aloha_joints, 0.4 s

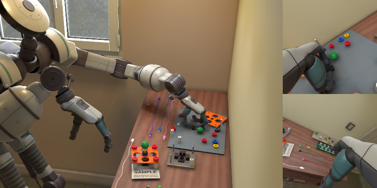R joints 83 65 -30 126 -112 98 -135, 618 -331 319, 0 0 -100, 100 0 0, 119, tips 21 -14 152, 30 130 154, 6 130 155. L joints 65 54 -39 97 44 -68 41, 800 386 16, 1 -7 -100, -99 -15 0, 16, tips 24 -33 133, 26 -84 136, 9 -54 92. Torso joints 465. Base. Camera 1216 -1279 1059, -35 82 -45, 92 40 1
[1.136, 0.944, -0.688, 1.698, 0.766, -1.189, 0.718, 0.14, 0.024, -0.033, 0.133, 0.026, -0.084, 0.136, 0.009, -0.054, 0.092, 1.447, 1.142, -0.523, 2.196, -1.963, 1.710, -2.355, 1.00, 0.021, -0.014, 0.152, 0.030, 0.130, 0.154, 0.006, 0.130, 0.155, 0.465, 0.000, 0.000, 0.000]

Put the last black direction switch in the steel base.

[1.133, 0.943, -0.689, 1.697, 0.763, -1.185, 0.718, 0.11, 0.024, -0.036, 0.133, 0.026, -0.081, 0.136, 0.009, -0.054, 0.093, 1.447, 1.142, -0.523, 2.196, -1.963, 1.710, -2.355, 1.00, 0.021, -0.014, 0.152, 0.030, 0.130, 0.154, 0.006, 0.130, 0.155, 0.465, 0.000, 0.000, 0.000]
